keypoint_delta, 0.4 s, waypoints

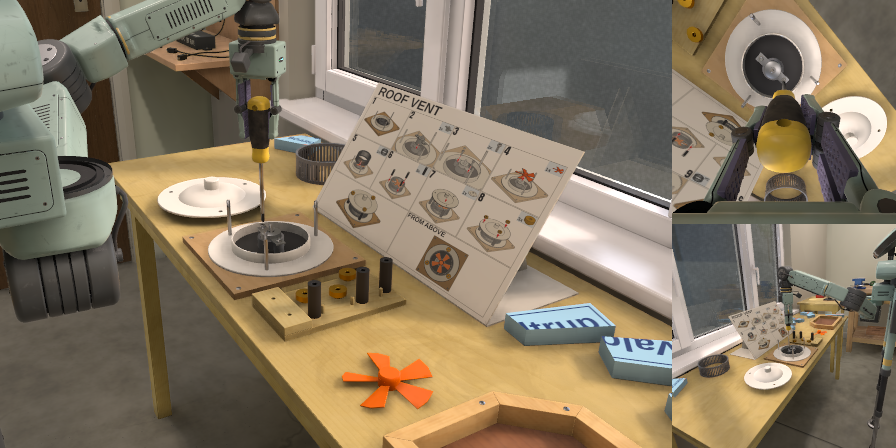R -131 334 1182, 0 100 0, -96 0 29, 35. Base. Camera 568, 0 40 92, 100 -1 0

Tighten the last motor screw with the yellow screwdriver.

R497500500486500541516500457 B500500500
